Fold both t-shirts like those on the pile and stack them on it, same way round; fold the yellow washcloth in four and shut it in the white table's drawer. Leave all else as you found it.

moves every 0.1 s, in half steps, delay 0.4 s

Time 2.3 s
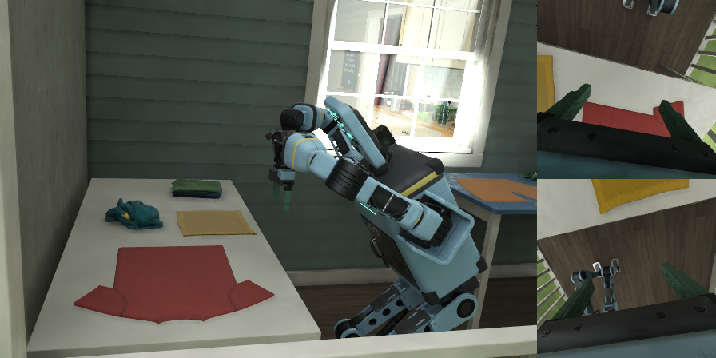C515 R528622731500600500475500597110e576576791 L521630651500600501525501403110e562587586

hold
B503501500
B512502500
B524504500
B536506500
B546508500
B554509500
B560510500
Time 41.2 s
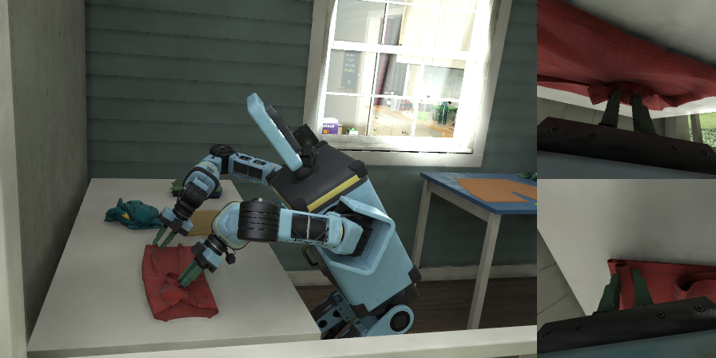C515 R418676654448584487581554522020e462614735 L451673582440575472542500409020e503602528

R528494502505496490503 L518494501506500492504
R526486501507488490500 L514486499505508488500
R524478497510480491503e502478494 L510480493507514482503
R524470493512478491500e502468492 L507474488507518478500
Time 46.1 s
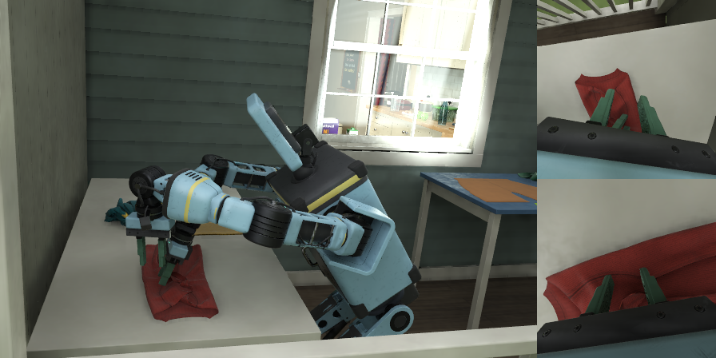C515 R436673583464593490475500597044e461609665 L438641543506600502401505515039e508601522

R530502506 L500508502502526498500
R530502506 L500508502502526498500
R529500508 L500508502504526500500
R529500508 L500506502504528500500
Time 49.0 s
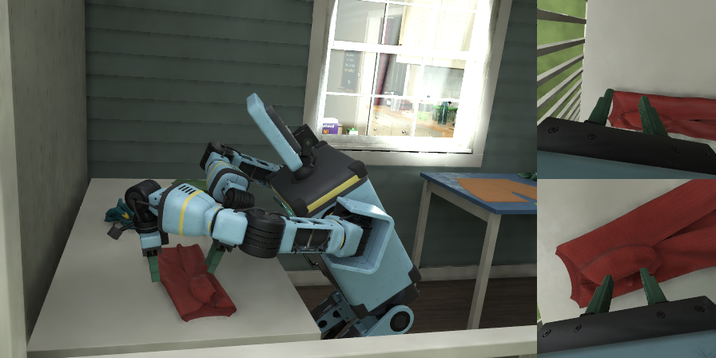C515 R469662589466594490472500596044e464598665 L439651547513599504467500594042e505607523

R496482576505488490500e490492579 L519504525496460502500
R496480576505488490500e494494578 L519504525496460500500
R498480574505488490500 L519504525496462500500
R498480574503488490500 L517504525496462502500e508490496
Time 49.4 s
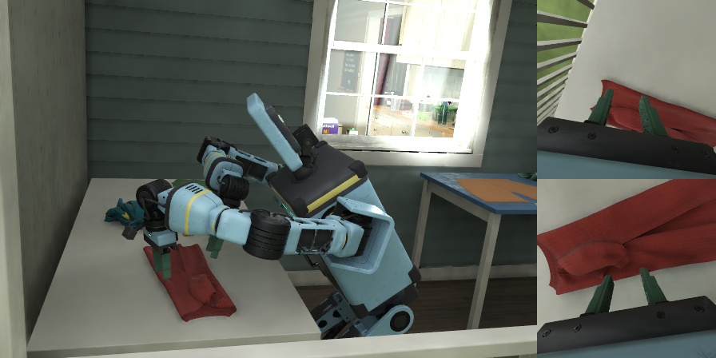C515 R469658605474596490464500593044e459596682 L443652552510599503442503581042e508607520

R498482570503490490500 L520504527496462502500e508490496
R498484564506490492500 L524506529494462502497e508490496
R497488550506490494500 L526512531496462502500
R498492538506492494500 L528516532498462502500
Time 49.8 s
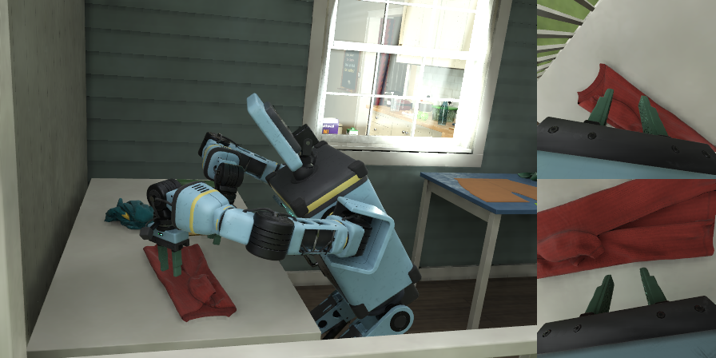C515 R468653621482598491456500590044e458595699 L447653558508600503421505561042e510606518

R498496530504492494500 L530520534498462502500
R497496526504492494500 L530520536498462502500
R497496524504492496500 L530522538498464502500
R497496522504492496500 L530522538498464502500e500494502
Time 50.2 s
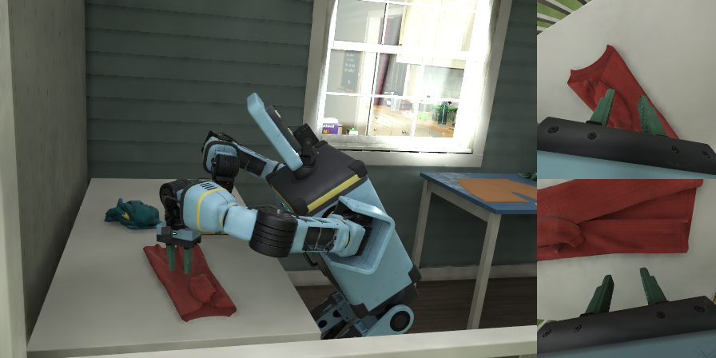C515 R468650634489599493449500586044e459596713 L453654564505600502407504536039e512604517

R497498522504492494500 L532520538500462502500e500494502
R497496522504494494500 L532520540500462502497e498494504
R497496524504494496500 L532522538498462502500
R497496524504492496500 L532520538498464502500
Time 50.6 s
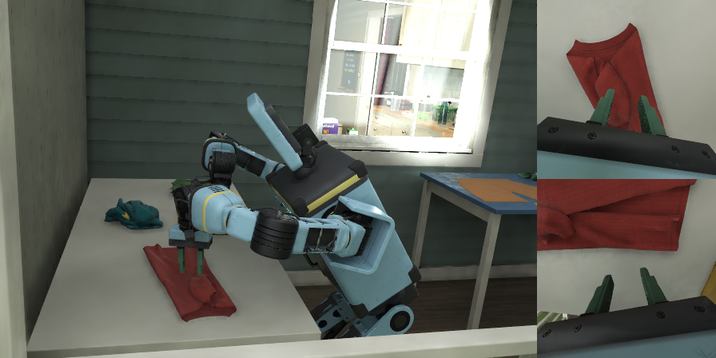C515 R467649640493600495444500583044e460597719 L459659572503600501400503509039e513605516

R497496522504492496500 L532520538498464502500
R499496520504492496500 L530520534498466502500
R499498514 L519512521500478502500
hold
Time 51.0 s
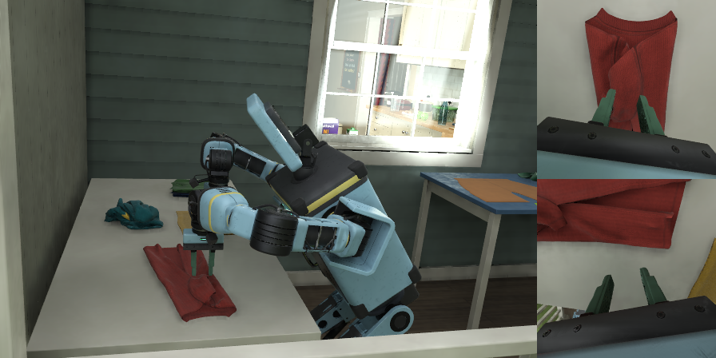C515 R467649645497600497440500580044e460599723 L467664580501600501402501481036e512604517

L500500500500498500500
hold
hold
L500510500
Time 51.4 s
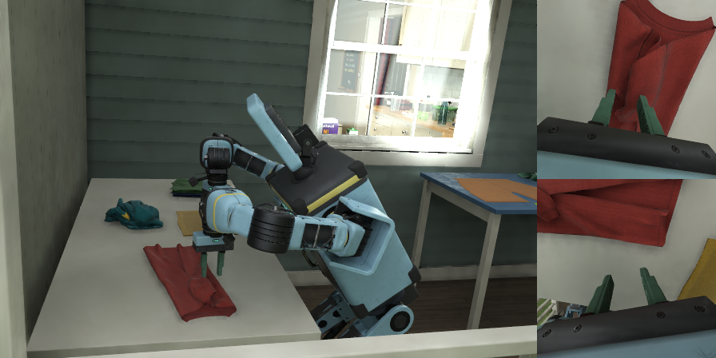C515 R467648649500600499436501577044e461600726 L472667586500600500408500462036e510603519

L502520500
L502524500
L502522500500500500503
L504524500e498506500
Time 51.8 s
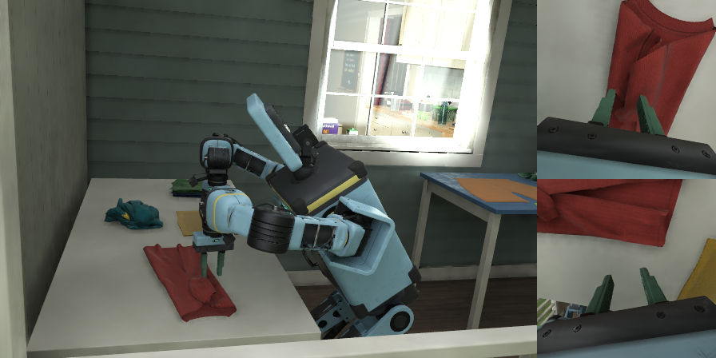C515 R467648649500600499436501577044e461600726 L472667586500600500408500461036e510603519

L504524500e498506500
L502522500e496508502
R500500500 L502522500500500500494e498512498
L500514498e500506498
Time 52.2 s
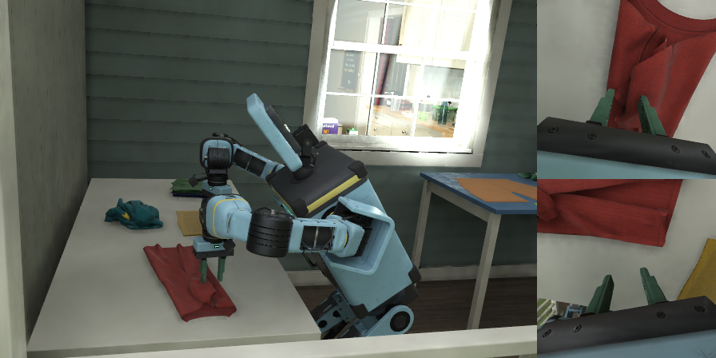C515 R467648648500600499436500577044e461600726 L472672586500600500408500461039e510606519

L498506498500500500490
L496500498500500500490
L496502498500500500490
L496500498500500500490
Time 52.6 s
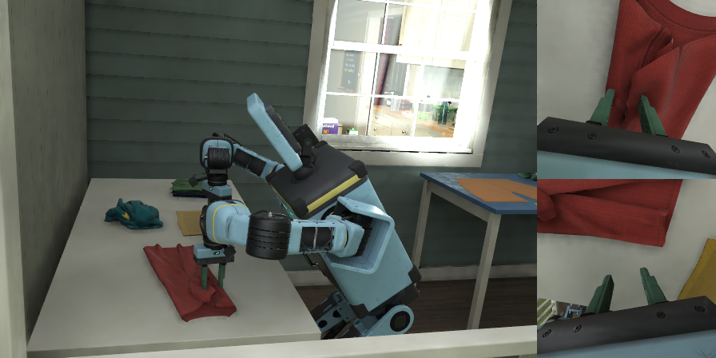C515 R467648648500600499436500577044e461600726 L473677586500600500408500462039e509607519

L496500498500500500490
L496500498500500500492
L496502498500500500491
L496502498500500500496
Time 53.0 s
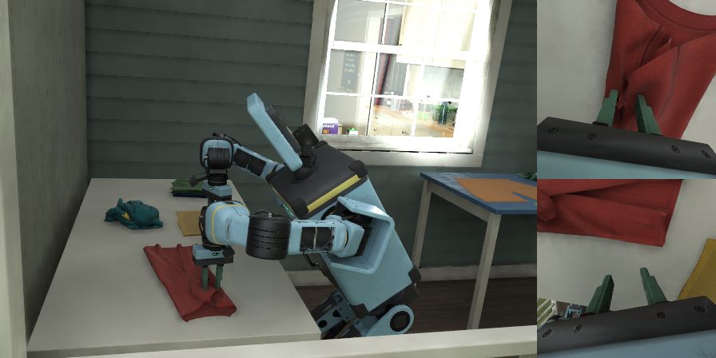C515 R467648648500600499436500577044e461600726 L472677586500600500408499461022e509608519

L496500498500500500495
L496500498
hold
hold
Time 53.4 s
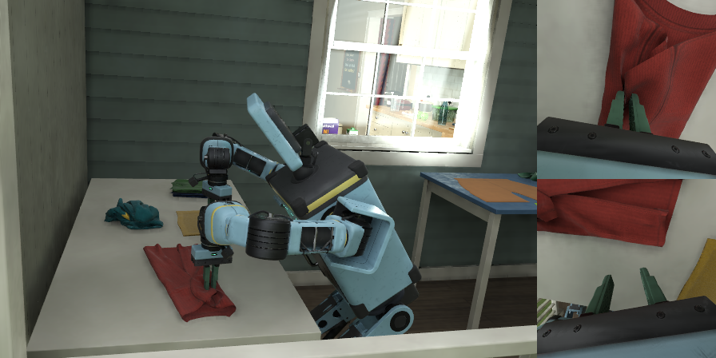C515 R467648648500600499436500577044e461600726 L471677585499600500408499461006e509608519

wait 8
L492488496
L486476495
L484472493
L484472493
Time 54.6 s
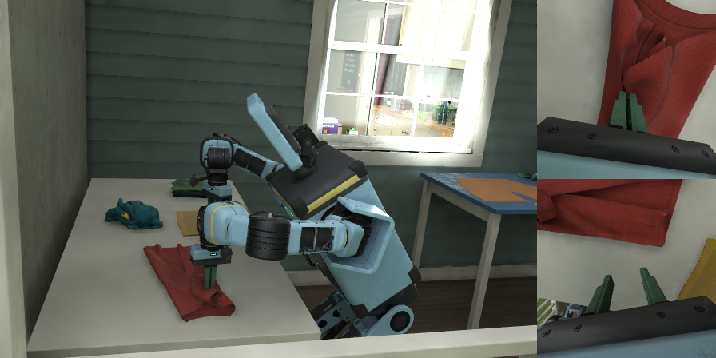C515 R467648648500600499436500577044e461600726 L470677585499600500408499461004e509608519

L484470493
L484470493
L484470493
L484472495
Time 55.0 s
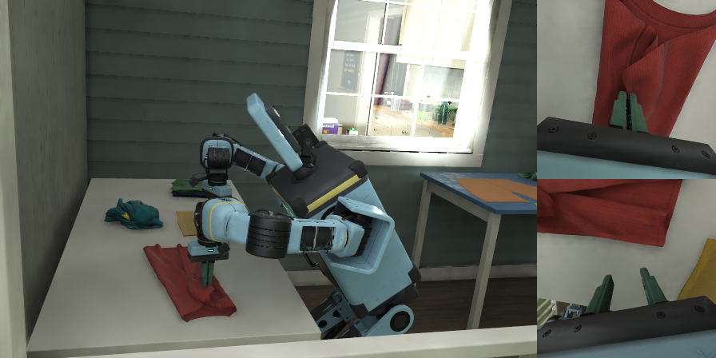C515 R467648648500600499436500577044e461600726 L468673584499600500408499461004e509606519

L490482497
hold
hold
hold
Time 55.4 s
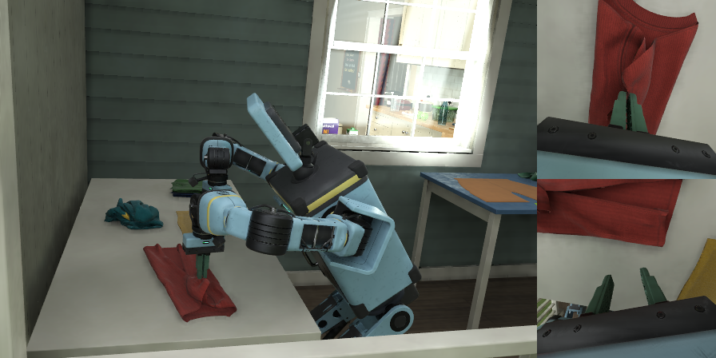C515 R467648648500600499436500577044e461600726 L465666583499600500408499461004e510604520

hold
hold
hold
hold
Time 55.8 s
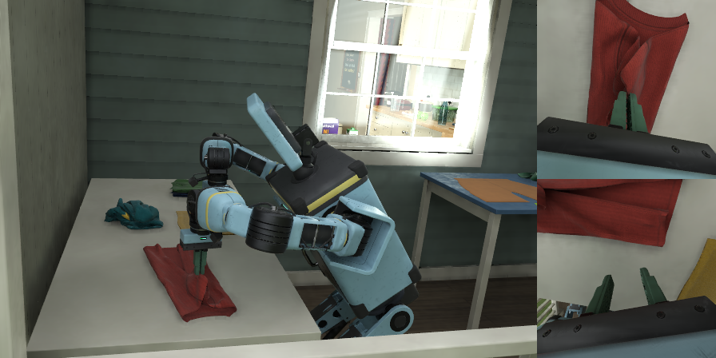C515 R467648648500600499436500577044e461600726 L463664582499600500408499461004e510603520

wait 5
L486488493e498490506
L469476486e496488508
L461470484e495488510
L461472484
L463472484500500498500
L463472484
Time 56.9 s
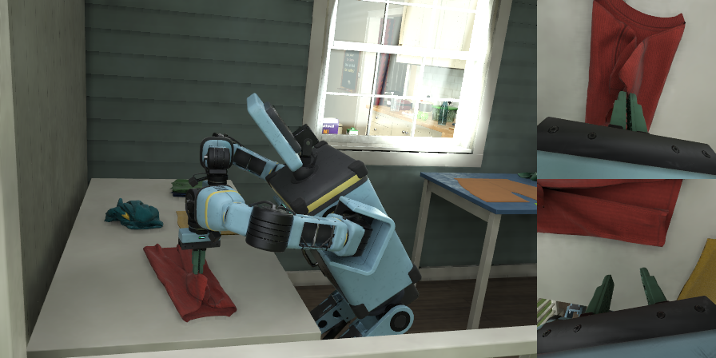C515 R467648648500600499436500577044e461600726 L461662581499600500408499461004e510603520

L463474484
L461478484
L461484482500500504500
L459490482498500506500
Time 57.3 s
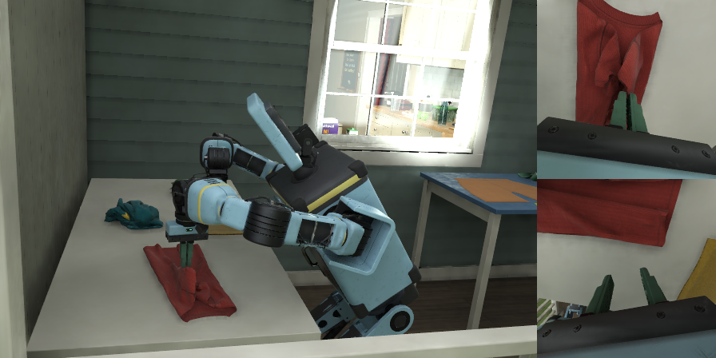C515 R467648648500600499436500577044e461600726 L453656578500600500408500461004e508601523

L459496480498500506500e489496515
L457500480498500506500
L457500480498500506500
L461500484498500506500
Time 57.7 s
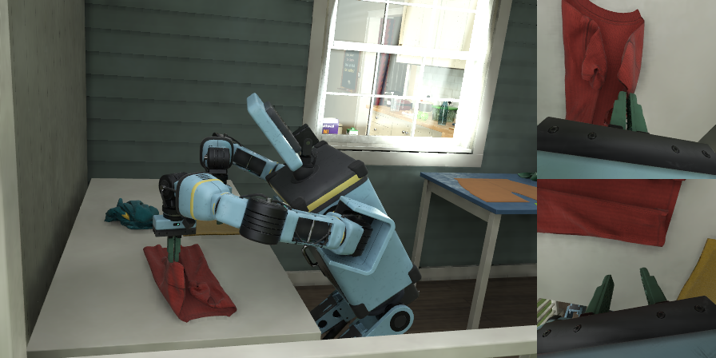C515 R467648648500600499436500577044e461600726 L444652574499600500408499461004e506600525

L475500489498500504500
hold
hold
hold
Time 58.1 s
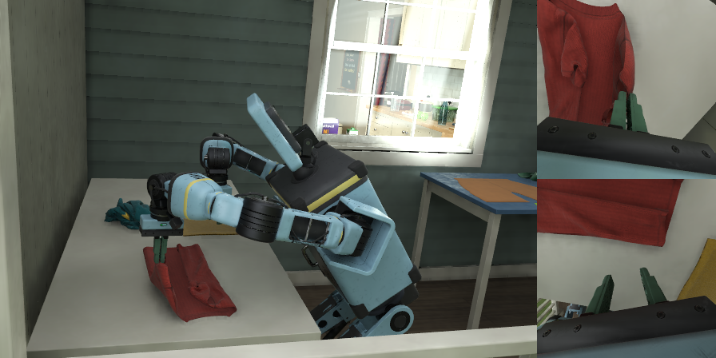C515 R467648648500600499436500577044e461600726 L435652570495600499408495462004e503601528

hold
hold
hold
hold
hold
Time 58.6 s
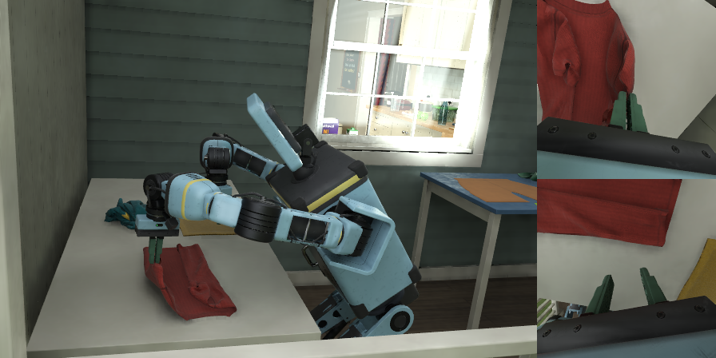C515 R467648648500600499436500577044e461600726 L433652569493600498408493462004e503601530

hold
L484508493500500504500
L467516486498500506500
L459520482498500506500
L459518482498500506500
L459518482498500508500e489510513
L459518482496500508500e491506515
L461518482496500508500
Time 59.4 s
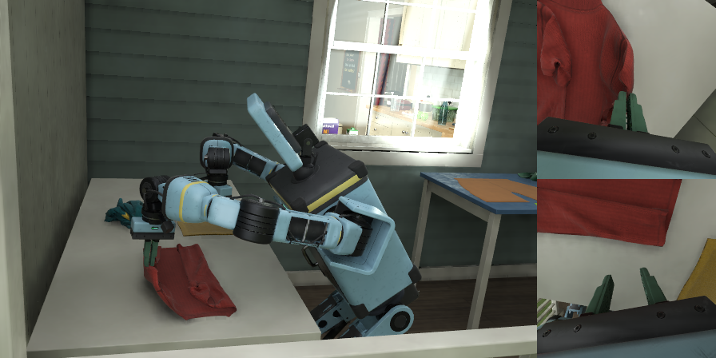C515 R467648648500600499436500577044e461600726 L429654568491600498408490462004e502602530

L463518484498500506500
L477510489
hold
L498500500
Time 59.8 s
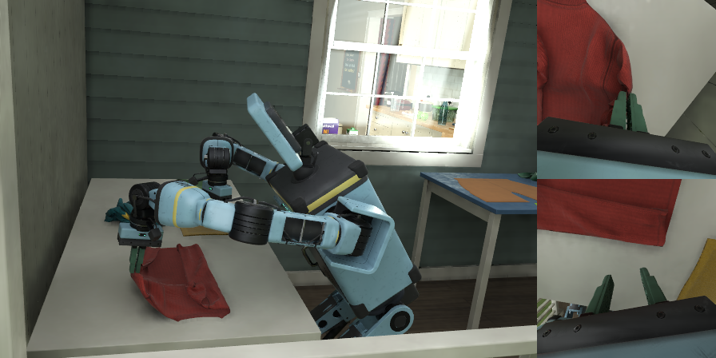C515 R467648648500600499436500577044e461600726 L420658564486599496409485462004e499605533

hold
hold
hold
hold
hold
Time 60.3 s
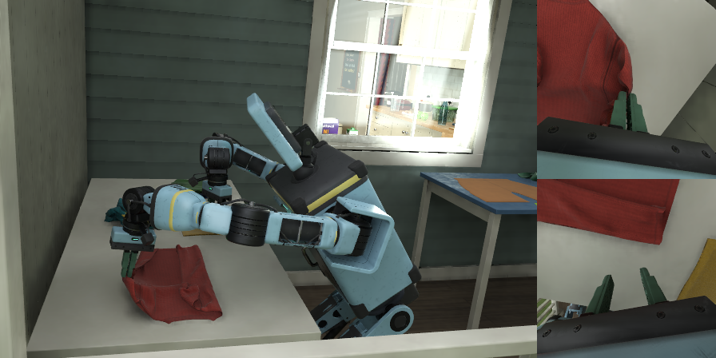C515 R467648648500600499436500577044e461600726 L416660562484599496409483462004e497607536

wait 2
L514500505
L527502510500502500500
L533504514500504498500
L533504514500504498500
L533504514500504498500
L531504512500504498500e511492485
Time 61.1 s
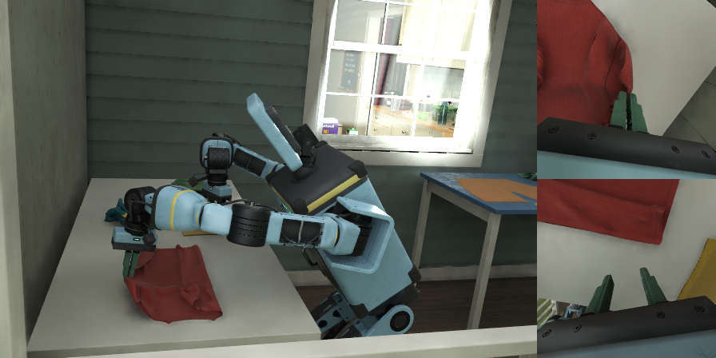C515 R466648649500600499436501577044e461600726 L417660563484599496409483462004e497607535

L531506512500504496500e513490487
L533508514
L533514514500504498500
L531514514
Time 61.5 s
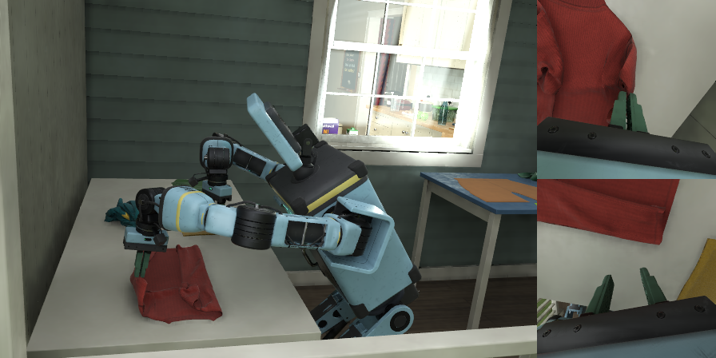C515 R467648648500600499436501577044e461600726 L425661566485599496408484465004e500606530

L533520514500504498500
L533522514500506498500
L531522514500506500500
L531522514500504500500
